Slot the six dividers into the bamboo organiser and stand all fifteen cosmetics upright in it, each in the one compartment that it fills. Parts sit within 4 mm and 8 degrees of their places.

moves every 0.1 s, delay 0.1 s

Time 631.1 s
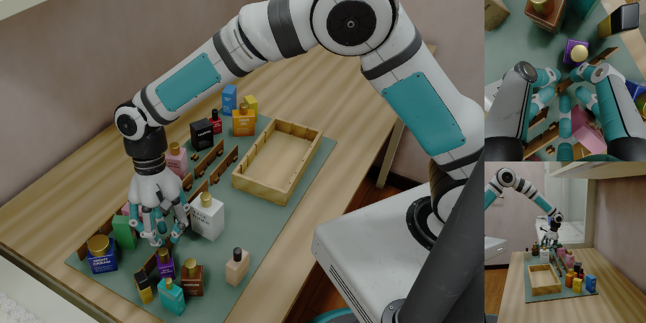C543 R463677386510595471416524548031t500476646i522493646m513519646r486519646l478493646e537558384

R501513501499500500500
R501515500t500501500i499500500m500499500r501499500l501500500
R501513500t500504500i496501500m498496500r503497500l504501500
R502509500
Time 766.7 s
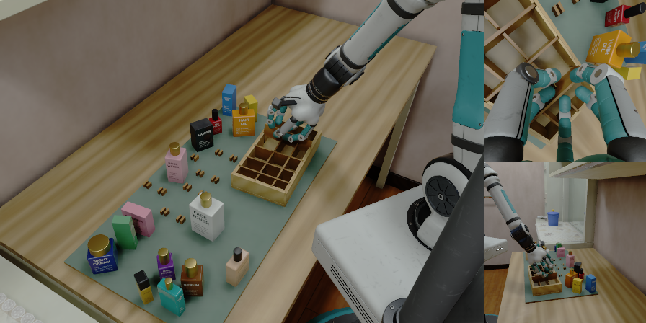C543 R527673467455587522543500590030t500477647i522493647m513518646r486519647l479493647e583540395

R498494503494500489500m499499500l501501500
R497495505494501487500m500500501r501499500
R496496506493501486500t500503500i497501500m498497500r502497500l502501500
R496497506493501486500t500504498i495502498m497496498r503496498l505502498
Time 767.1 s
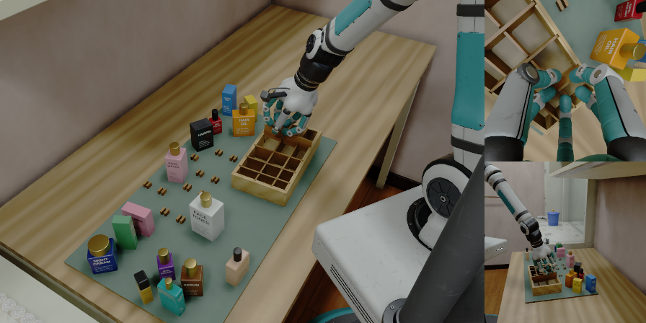C543 R526671468470594514543500590028t500478647i521493647m513518647r487518646l479493647e580541395

R496499506493500486500t500510495i486504493m492489493r508488493l514504493
R496499505494500487500t500502499i497501499m498497499r502497499l503501499
R497499504495500488500t500498502i503499502m501502502r498502502l497499502
R499499503495501490500t500495503
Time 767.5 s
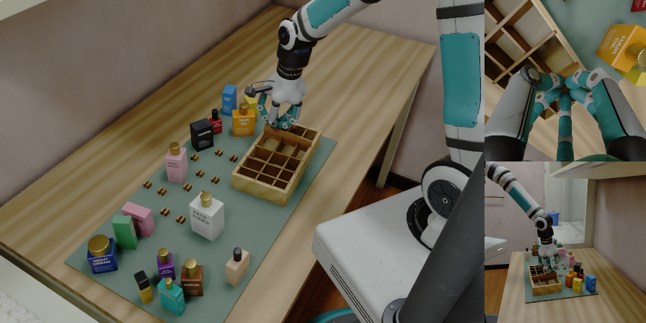C543 R525671470488599506544500590013t500485644i513496643m509512643r492511643l487496643e574544401

R499499502497501494500
R500499501499500498500
hold
hold
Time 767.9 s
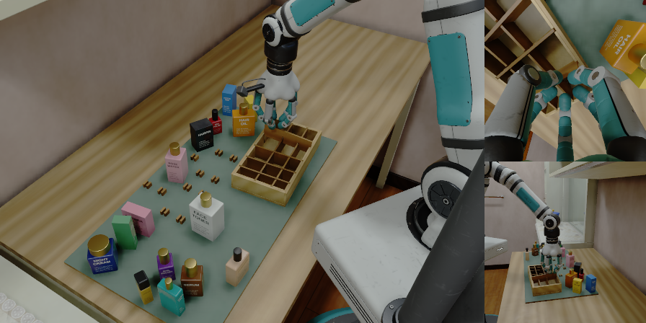C543 R524671471500600500544500590022t500481647i518494647m511516647r489515646l482494647e570546405

R502499499
R504499499
R507500498
R506503499
